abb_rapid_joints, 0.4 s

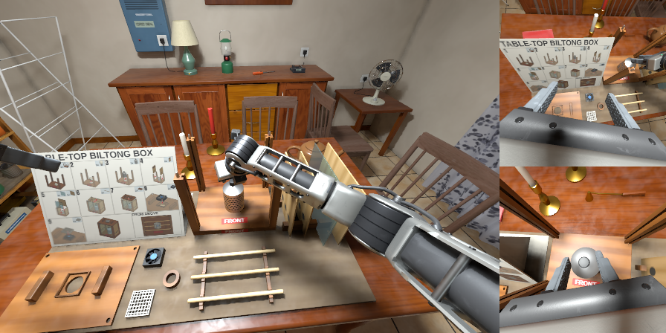R joints 59 0 -67 70 -147 71 38, 568 81 183, 49 22 -84, 41 -91 0, 47. L joints 113 105 -88 128 -88 79 14, 361 398 405, 56 -10 -82, -18 -98 0, 90. Torso joints 488. Base. Camera 125 4 610, 76 4 -65, 5 -100 0
T_ROB_R: MoveAbsJ [58.9,0.5,-67.4,69.6,-146.8,70.9,38.3], vmax, fine, tool0;
T_ROB_R: g_MoveTo 46.5;
T_ROB_L: MoveAbsJ [113.4,104.9,-87.8,128.3,-87.7,79.4,14.4], vmax, fine, tool0;
T_ROB_L: g_MoveTo 89.8;
Set_torso [488.3];
Set_base [0.0,0.0,0.0];

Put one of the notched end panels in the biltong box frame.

T_ROB_R: MoveAbsJ [65.0,4.9,-63.0,80.7,-144.3,86.2,45.2], vmax, fine, tool0;
T_ROB_R: g_MoveTo 29.5;
T_ROB_L: MoveAbsJ [113.4,104.8,-87.7,128.3,-87.7,79.4,14.5], vmax, fine, tool0;
